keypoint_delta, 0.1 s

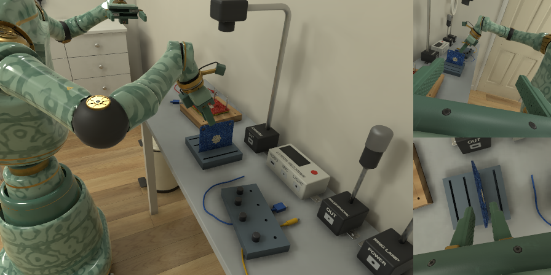R 22 416 728, 39 91 17, 41 -1 -91, 24. L -284 230 1144, 44 7 -89, -89 -7 -44, 110. Base. Camera 558, 2 55 83, 100 -4 0

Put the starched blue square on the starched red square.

R506519503500500501500500501 L500500500 B500500500
